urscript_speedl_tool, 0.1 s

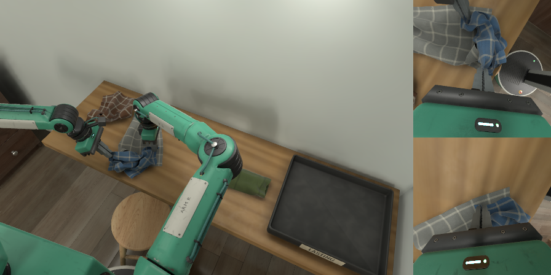R -199 911 627, 0 99 -16, -6 -16 -98, 2. L -357 867 570, 41 91 -3, -8 1 -100, 3. Base. Camera 927, 0 80 60, 100 0 0

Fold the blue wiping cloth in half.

speedl(in_tool([0.000, 0.000, 0.000, 0.00, 0.00, 0.00]), a=5) # right
rq_move(254) # right
speedl(in_tool([-0.018, 0.005, -0.005, 0.10, 0.00, -0.22]), a=5) # left
rq_move(253) # left
set_base([0.000, 0.000, 0.00])
